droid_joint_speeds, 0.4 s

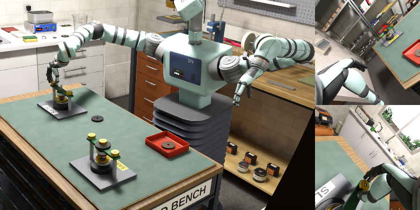R joints 97 69 -89 81 121 -130 171, 556 -414 128, 0 0 -100, -9 -100 0, 34, tips 12 16 104, 21 62 105, 5 63 105. L joints 72 126 -49 111 134 -74 33, 397 460 281, 0 0 -100, -100 0 0, 81, tips 13 10 103, 18 -89 104, 3 -90 105. Torso joints 240. Camera 1547 996 767, -72 -57 -40, -64 76 7

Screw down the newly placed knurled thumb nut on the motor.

[-0.45, 0.45, 0.58, 0.65, -0.98, 0.90, -1.65, 0.57, 0.000, 0.000, 0.000, 0.000, 0.000, 0.000, 0.000, 0.000, 0.000, 0.00, 0.00, 0.00, 0.00, 0.00, 0.00, 0.00, 0.00, 0.000, 0.000, 0.000, 0.000, 0.000, 0.000, 0.000, 0.000, 0.000, 0.000]
